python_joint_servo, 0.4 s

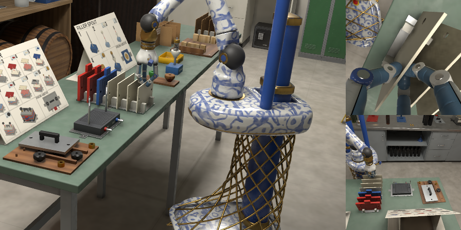R joints -120 -25 -110 122 -30 53 58, 420 -4 965, 0 0 -100, 86 -51 0, 1, tips 0 -11 147, 6 5 146, -6 4 146. Torso joints 528. Base. Camera 775 1931 1635, -23 -90 -38, -97 21 8
arm.servo_j([-2.099, -0.431, -1.920, 2.138, -0.524, 0.916, 1.018])
arm.gripper.move(0.001)
arm.move_thumb(0.000, -0.011, 0.147)
arm.move_index(0.006, 0.005, 0.146)
arm.move_middle(-0.006, 0.004, 0.146)
torso.move(0.528)
base.move(0.000, 0.000, 0.000)

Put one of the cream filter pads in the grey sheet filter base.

arm.servo_j([-2.056, -0.407, -1.877, 2.117, -0.488, 0.953, 0.986])
arm.gripper.move(0.005)
arm.move_thumb(0.000, 0.005, 0.138)
arm.move_index(-0.009, -0.008, 0.134)
arm.move_middle(0.010, -0.007, 0.135)
